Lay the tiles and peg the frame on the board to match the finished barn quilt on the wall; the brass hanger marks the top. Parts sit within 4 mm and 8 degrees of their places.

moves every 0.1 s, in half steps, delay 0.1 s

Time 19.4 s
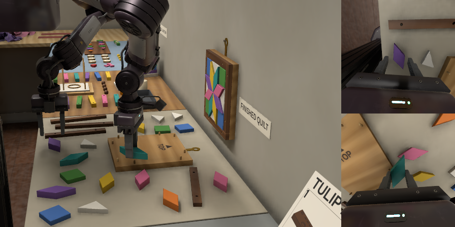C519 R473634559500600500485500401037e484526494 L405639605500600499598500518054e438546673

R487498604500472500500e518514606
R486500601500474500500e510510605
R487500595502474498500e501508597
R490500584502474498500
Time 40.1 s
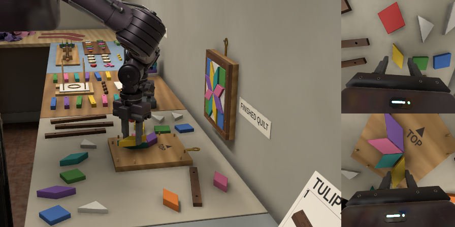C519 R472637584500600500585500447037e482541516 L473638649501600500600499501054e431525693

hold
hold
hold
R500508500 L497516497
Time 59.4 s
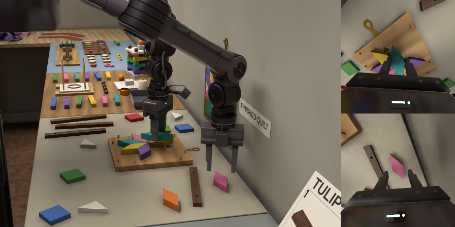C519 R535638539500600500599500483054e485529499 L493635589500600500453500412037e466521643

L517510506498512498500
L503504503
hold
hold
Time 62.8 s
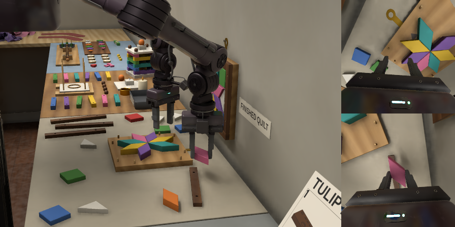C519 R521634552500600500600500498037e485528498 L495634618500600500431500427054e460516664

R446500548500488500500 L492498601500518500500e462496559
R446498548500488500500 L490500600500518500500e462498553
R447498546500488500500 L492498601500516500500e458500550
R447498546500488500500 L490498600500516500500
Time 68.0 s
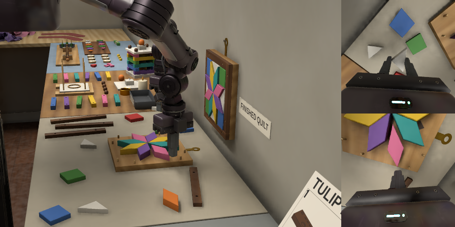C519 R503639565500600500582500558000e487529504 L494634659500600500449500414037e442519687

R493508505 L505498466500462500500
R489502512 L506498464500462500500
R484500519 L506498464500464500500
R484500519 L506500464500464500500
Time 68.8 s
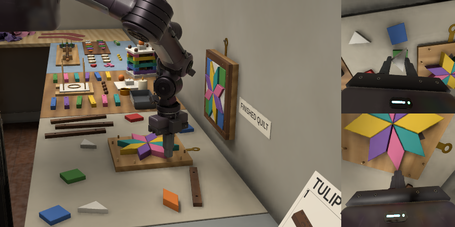C519 R499642570500600500581499558000e486531508 L497634643500600500504500400037e446525680

R499476494500500500540 L506498464500464500500e520508474
R487468503500498500540 L506498464500464500500e518508475
R468464515500498500540 L508498465500462500500
R445476527500498500540 L503498466500462500500
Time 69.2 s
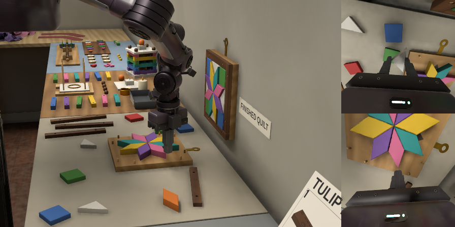C519 R498637570500600500581499558001e487529507 L499634636500600500531500405037e448528676

R427490535500498500538 L505498466500464498500
R411498542500496500500 L505498466500464500500
R405500549500496500500 L505498466500462500500
R401500550 L506498464500464500500
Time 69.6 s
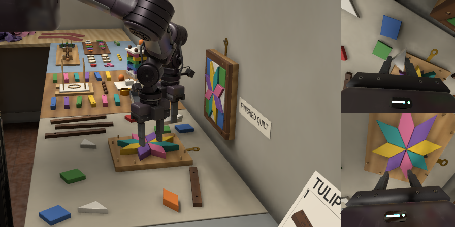C519 R484634578501600501580499560054e487531511 L501634628500600500557500418037e450531672

R401500552500498500500 L505500466500464500500
R401500550500496500500 L505498466500462500500
R401498550500496500500 L506498464500462500500
R401498550 L506498464500464500500
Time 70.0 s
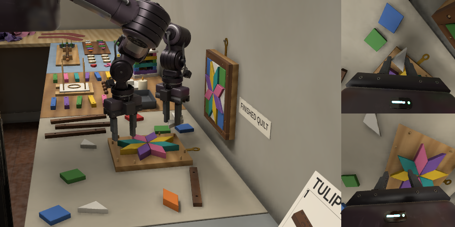C519 R462634589500600500579500562054e485538524 L502634621500600500578500437037e452534666

R401500548500498500500 L506498464500464500500
R410506544500496500500 L506498464500464498500
R420512540500496500500 L505500466500464498500
R438514531 L506498464500462500500
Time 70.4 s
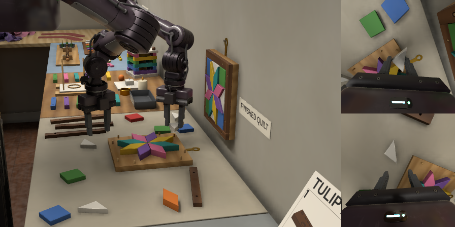C519 R441635600500600500577499564054e478544540 L504634613500600500592500462037e454537660

R457514519500498500500 L506498464500462500500
R477512509 L506498464500464500500
R491506502 L506498464500464500500
L506498464500464500500
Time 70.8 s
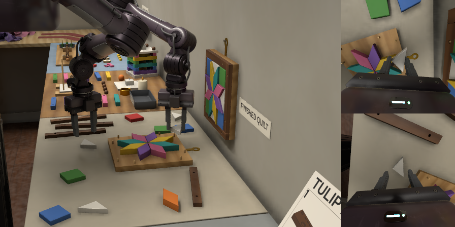C519 R431638605501600500576500565054e472548548 L506634606500600500599500489037e455540654

L505500470502464500500
L503506478500468500500
L499512485500476500500
L500510492500486500500
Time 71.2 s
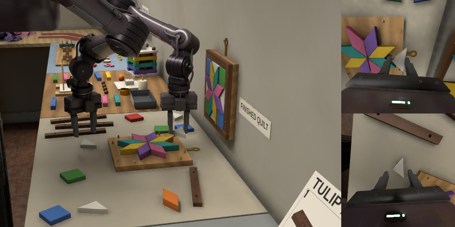C519 R431638605500600500576500565054e472548548 L507635600500600500599500516037e456542647

L499504496
R498500500
L498500500
hold
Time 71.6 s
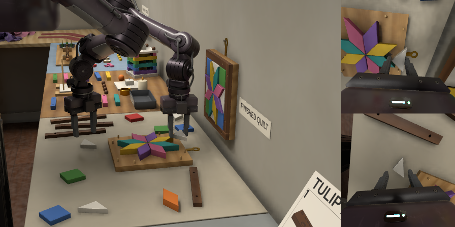C519 R431638605500600500576500565054e472548548 L507636598500600500597500522037e456542645

hold
R498514500 L496508499
R498532500 L498518500
R498538500 L498524500
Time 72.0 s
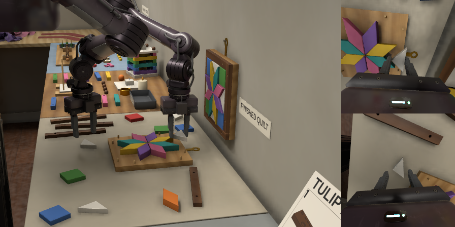C519 R431640606500600500576500565054e471548548 L507637599500600500597500522037e456543645

R498536500 L498522498500500498500
R498526498 L496516499
R498514498500500500478 L498510500
R498506500 L498504500
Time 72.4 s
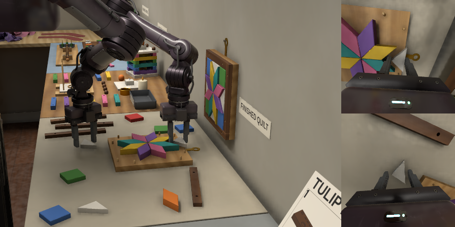C519 R431647606500600500576500565054e469550548 L507642598500600500597500522037e455544643

R498502500 L498502500500500500510
L498500500500500500507
hold
hold
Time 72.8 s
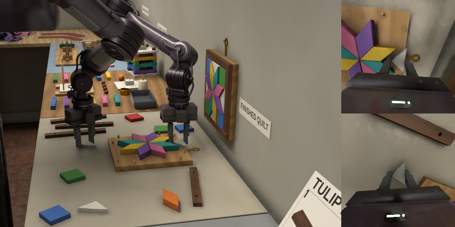C519 R431648606500600500576500565037e469551548 L507644599500600500597500522037e455545643

L498500500
hold
hold
hold
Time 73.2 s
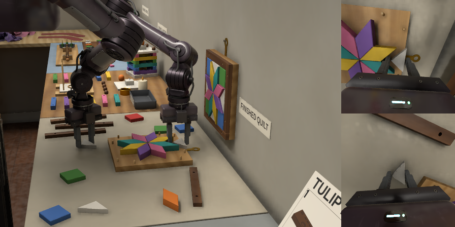C519 R431648606500600500576500565037e469551548 L507644599500600500597500522044e455545643

L497496497
L497492497
L498486500
L498480502
L500478502500500500460
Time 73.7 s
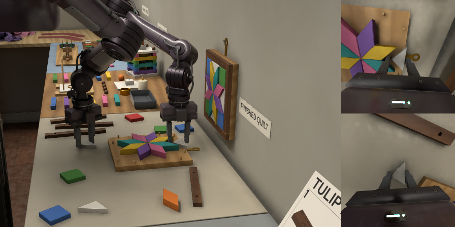C519 R431648606500600500576500565037e469551548 L507642598500600500597500522044e455544643

L506482501500500500460
L510486500500500500460
L514492501
L518496504500500500463
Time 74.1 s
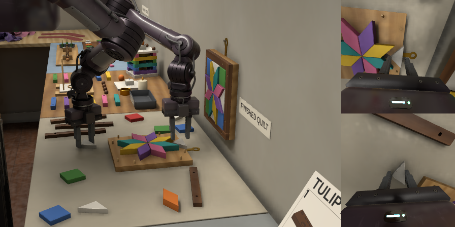C519 R431648606500600500576500565037e469551548 L509639599500600500597500522030e456543644

R498494498 L520498504
R498488500 L520498504
R500474500 L516500503
R500460498500502500500 L512502503
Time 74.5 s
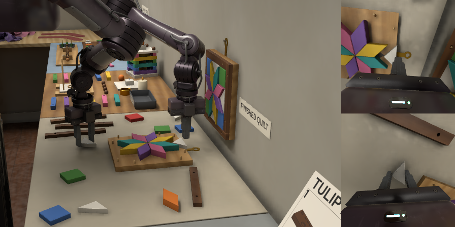C519 R431646606500600500576500565037e469550548 L514639600500600500597500522000e457541640

R505452495500510500500 L508506502
R512452490500520500500 L504508501
R520462484500530500500e524480483 L498514500
R527476479500536500500e532466487 L494518499
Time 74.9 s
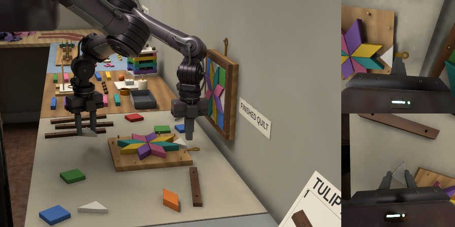C519 R433637604500600500583500556037e473548546 L516640601500600500597500522000e458541637

R531488478500536500500e532466485 L480512496
R536494475500536500500e525480471 L467504493
R536498475500538500500 L466500495
R536500475500538500500 L471498494
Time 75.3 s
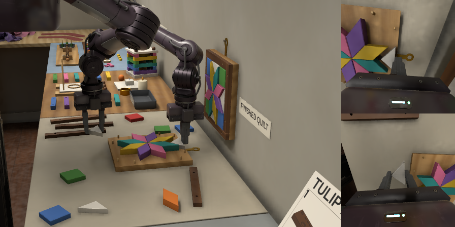C519 R441634599500600500595500531037e479542542 L512643600500600500598500522000e457543639

R537500473500536500500 L479498495
R539498474500536500500 L489496495
R538500476500536500500 L500484500
R538500476500538500500 L506474501
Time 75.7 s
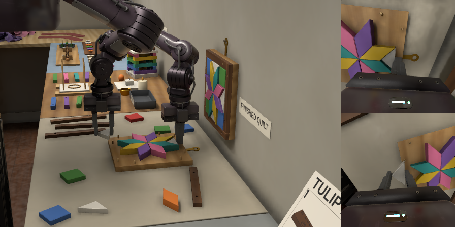C519 R450634594500600500600500503037e481542532 L508643599500600500597500522000e455544642

R537500473500538498500 L506478501
R536498475500536498500 L500484502500498500540
R536498475500536500500 L497474512500490500540
R536498475500538500500 L499466524500482500540
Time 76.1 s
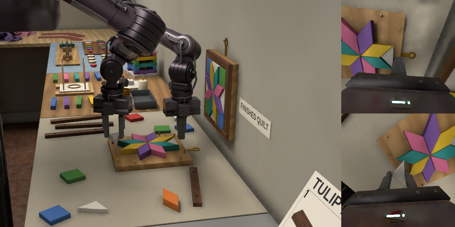C519 R458634588500600500597500474037e482541524 L509638599500600500597500524000e456543644

R536500475500538500500 L500476539500474500540
R536500475500536500500 L501490551500470500540
R538500476500536500500 L501498562500468500540e493494533
R538498476500538500500 L500500566500466500540
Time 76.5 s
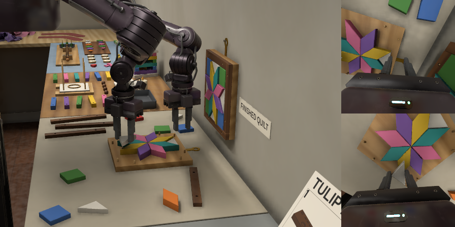C519 R467634583500600500585500448037e483541515 L510634609500600500590500543039e454542651

R536498475500538500500 L501498568500468500540
R534500475500536500500 L499498567500468500529
R536498475500536500500 L498498565500468500500
R536498475498536500500 L496500567500468500500
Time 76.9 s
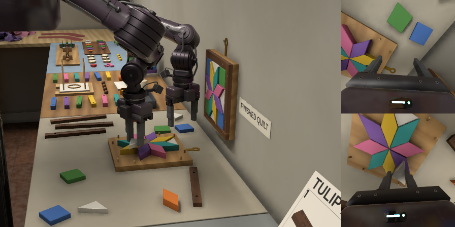C519 R475634577500600500567500426037e482540508 L511634624500600500577500564090e451542660

R538498476498536500500 L494498566500466500500
R536500475500538498500 L494498564500466500500
R534500477500538498500 L501504560500468500500
R529502478500536500500 L508512555500468500500
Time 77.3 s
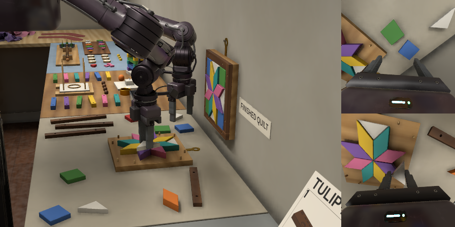C519 R484634572500600500543500410037e481539503 L511634638500600500558500582090e447542667

R522506484500530500500 L509514543500474500500
R515512489500522500500 L506514528500480500500
R508510493500512500500 L501510515500488498500
R500504498 L497504505
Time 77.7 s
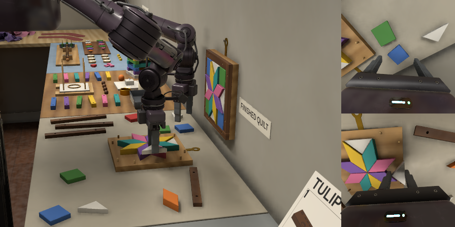C519 R489636569500600500524500403037e480540500 L513638647500600500542500591090e446542668

R498500500500502498500
hold
hold
hold
R500510500 L497514497
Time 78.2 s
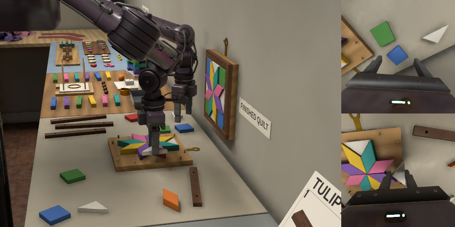C519 R489637569501600500522500403037e480540500 L512638647501600500541500591090e445542668

R500520500 L497532497
R498524500 L495538497
R498524500 L497534497
R498518500 L496524499500500500500
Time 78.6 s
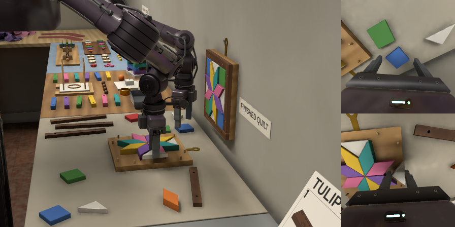C519 R489640569500600500522500403037e479541501 L512644647500600500541500591090e446544665

R498510500 L498512500500500500481
L498504500
R498502500500500500510 L496502499
R498502500500500500507
